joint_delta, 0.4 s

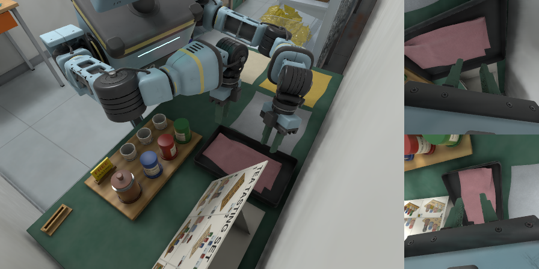R joints 132 3 -94 91 97 -99 71, 459 20 157, 9 -22 -97, -26 94 -23, 32. L joints 109 21 -68 75 84 -85 -55, 625 64 129, 11 -35 -93, 95 -24 20, 34. Torso joints 370. Base. Camera 833 -352 729, -49 38 -78, 65 76 -4

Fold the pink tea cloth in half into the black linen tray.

R495535515502509506473500 L488434497422475524639500 B500500500
